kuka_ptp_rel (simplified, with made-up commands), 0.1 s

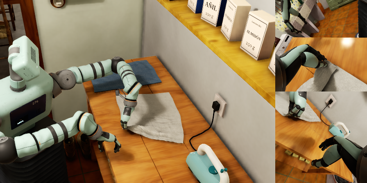R joints 115 33 -78 88 99 -68 58, 548 110 954, 0 0 -100, 69 73 0, 46, tips 13 10 105, 18 69 105, 4 68 105. L joints 50 88 -23 113 132 -87 0, 469 304 907, -10 13 -99, -45 88 16, 0, tips 13 -32 106, 20 -42 106, 4 -43 107. Torso joints 144. Camera 1198 -520 1924, -50 63 -59, 76 64 4

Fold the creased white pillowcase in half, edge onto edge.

R: GRIP(45.4)
L: PTP_REL {A1 3.71, A2 -2.48, A3 -3.12, A4 0.23, A5 -2.72, A6 -1.42, A7 5.84}
L: GRIP(0.5)
